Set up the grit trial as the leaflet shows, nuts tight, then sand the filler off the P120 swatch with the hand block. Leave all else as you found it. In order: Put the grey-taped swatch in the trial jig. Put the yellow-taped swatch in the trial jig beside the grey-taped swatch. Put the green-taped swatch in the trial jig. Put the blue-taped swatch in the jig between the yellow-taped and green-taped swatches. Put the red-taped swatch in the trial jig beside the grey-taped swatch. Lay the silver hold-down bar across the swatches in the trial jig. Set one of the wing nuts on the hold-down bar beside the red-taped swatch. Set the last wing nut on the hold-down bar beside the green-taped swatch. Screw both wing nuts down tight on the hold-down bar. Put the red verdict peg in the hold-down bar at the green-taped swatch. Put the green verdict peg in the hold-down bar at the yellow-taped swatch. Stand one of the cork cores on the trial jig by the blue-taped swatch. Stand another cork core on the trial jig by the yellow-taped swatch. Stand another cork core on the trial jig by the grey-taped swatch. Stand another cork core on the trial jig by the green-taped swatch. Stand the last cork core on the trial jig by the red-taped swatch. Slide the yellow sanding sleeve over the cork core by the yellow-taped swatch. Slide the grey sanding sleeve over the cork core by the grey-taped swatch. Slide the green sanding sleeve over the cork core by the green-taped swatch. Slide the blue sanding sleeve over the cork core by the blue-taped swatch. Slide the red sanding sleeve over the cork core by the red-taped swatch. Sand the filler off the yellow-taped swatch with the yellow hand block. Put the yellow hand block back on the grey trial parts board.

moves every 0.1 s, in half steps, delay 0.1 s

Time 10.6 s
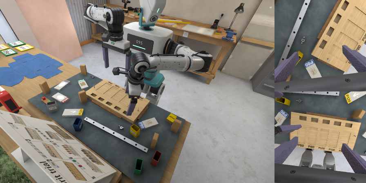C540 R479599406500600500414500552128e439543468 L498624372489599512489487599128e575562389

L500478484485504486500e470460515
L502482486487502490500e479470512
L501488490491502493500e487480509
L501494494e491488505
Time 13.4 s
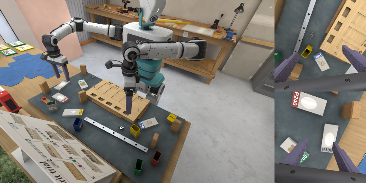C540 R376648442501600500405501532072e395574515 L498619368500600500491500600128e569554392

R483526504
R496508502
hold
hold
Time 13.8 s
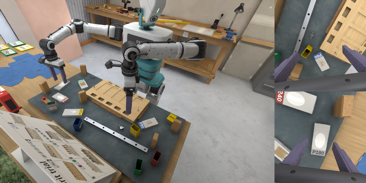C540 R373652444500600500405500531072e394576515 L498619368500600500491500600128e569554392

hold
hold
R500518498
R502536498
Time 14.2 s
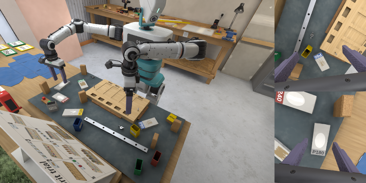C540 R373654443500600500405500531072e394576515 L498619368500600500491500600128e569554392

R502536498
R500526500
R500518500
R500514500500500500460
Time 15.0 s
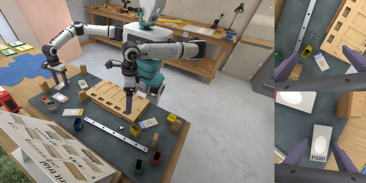C540 R373661443500600500405500531050e394579514 L498619368500600500491500600128e569554392

R500500500500500500460
R500500500500500500490
R500500500500500500490
R500500500500500500490
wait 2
R514482498
R535464494500502500500
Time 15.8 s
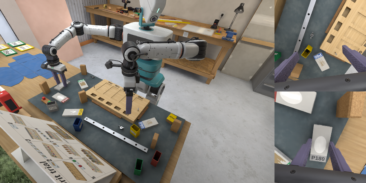C540 R374660443500600500405500531049e394579514 L498619368500600500491500600128e569554392

R570458488500504500500e502474504
R601462484500504500500e502474496
R617464481500506498500e505474493
R621468482500508498500
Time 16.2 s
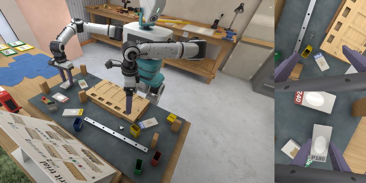C540 R393651440499600500406499534049e395573515 L498619368500600500491500600128e569554392

R623470482502510498500
R625470480500510498500
R625472480500510498500
R625472480500510498500e520472446
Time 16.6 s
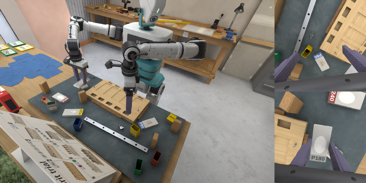C540 R420645436499600500409499541049e397569507 L498619368500600500491500600128e569554392

R623472480500510498500e528468437
R623472480500508498500e532470435
R625478480500508498500e538474430
R623490480500508498500e545480427
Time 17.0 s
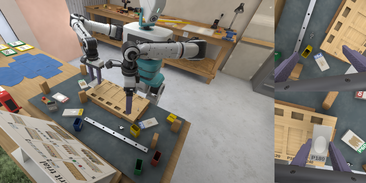C540 R447639432499600500412499548049e404563492 L498619368500600500491500600128e569554392

R607524482500508498500e542498430
R582556485500506498500
R547566493498504498500
R516558498
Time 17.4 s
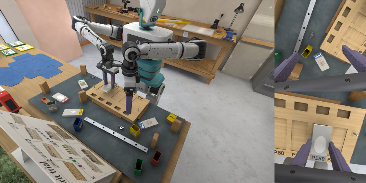C540 R465648429499600501414499552049e412565479 L498619368500600500491500600128e569554392

R502534500
hold
hold
hold
R498502500500502500500
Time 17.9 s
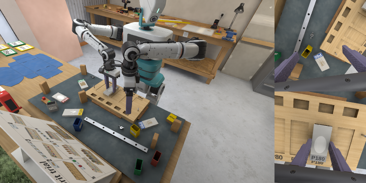C540 R466653429500600500414500552049e412567478 L498619368500600500491500600128e569554392

R496506500
R498508500
R500506500
R500506500
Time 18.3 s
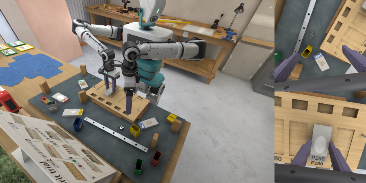C540 R465654429500600500415500553049e412568478 L498619368500600500491500600128e569554392

R500506500
R500506500
R500508500
hold
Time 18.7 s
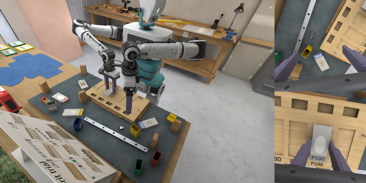C540 R465655429500600499415500552049e412568478 L498619368500600500491500600128e569554392

R500502500
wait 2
R500502500500500500510
R500502500500500500508
hold
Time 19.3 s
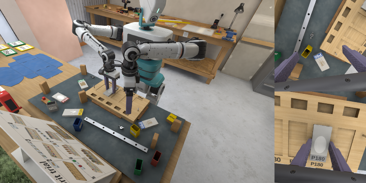C540 R465655429500600500415500553059e412569478 L498619368500600500491500600128e569554392

hold
R500488500 L486504502500500502460
R498468502 L459514507499500506460
R479450508500492500500 L426526512499500510460
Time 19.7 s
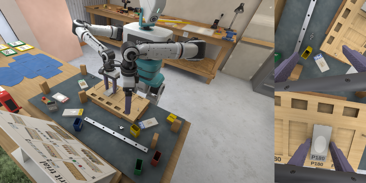C540 R465652429500600500415500553057e411567479 L494620369498600500491500600128e567555392

R448444518500476500500e474472547 L397538516498500516500e441518501
R420456529500460500515 L379544520497500522460e437524503
R403478537500446500500 L373544521497500526469e439530503
R395496540502438502500 L369544519497500528500e441534507
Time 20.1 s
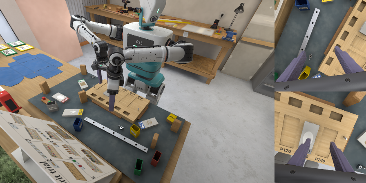C540 R449643435500600499404501527063e403564493 L470629373485599499491500600072e553561392

R393506540502430502500 L369544519497500530500e439538509
R393512540502428502500 L369544521498500532500e442544511
R393514540502430502500 L369542521497500530500
R395518538502434502500 L373544519497500528500
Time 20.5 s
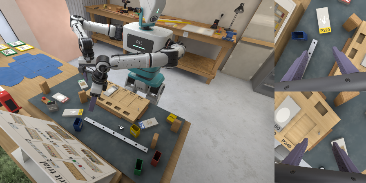C540 R426645443500600500403500476072e396570512 L442639377465594497491500600072e538570396

R401520535500444500500 L377548518497500526500
R420524529500460500500 L402550513498498520500
R449528520500474502500 L435546508497498512500
R475524509502486502500e499502510 L466532502497500508500
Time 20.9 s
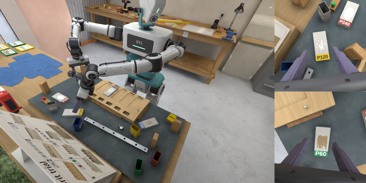C540 R409651450501600500416500446072e394575523 L421649381453588496491499600072e525582403

R492512503 L488514499
R498502498500500502500 L498502498
L500500500
hold
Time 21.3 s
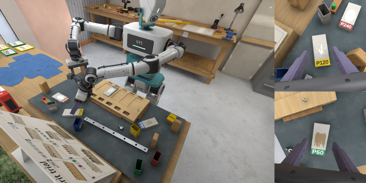C540 R408652450500600500417500444072e394575523 L419651381451587496491500600072e524583404

L500510500
R502498500 L500528500
Re500500500 L498538500e491514507
R500500500 L498532500e493510505
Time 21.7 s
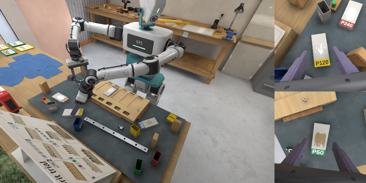C540 R408652450499600500417500444072e394575523 L419656381451587496491500600072e523586404

L500520500
L502516500
L500510500500500498460
L500508500500500498460
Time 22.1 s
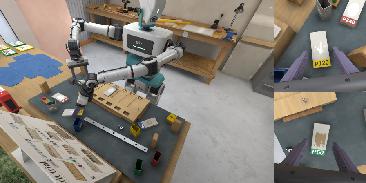C540 R408652450499600500417500445072e394576523 L419660381452587496491500600072e522587405

L500502500500500500460
L500500500500500500460
L500500500500500500490
L500500500500500500490
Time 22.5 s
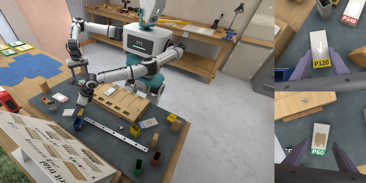C540 R408652450500600500417500445072e394576523 L419660381452588496491500600049e522588405

L500500500500500500490
hold
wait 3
L509484507500498500500
L522468517500494500500
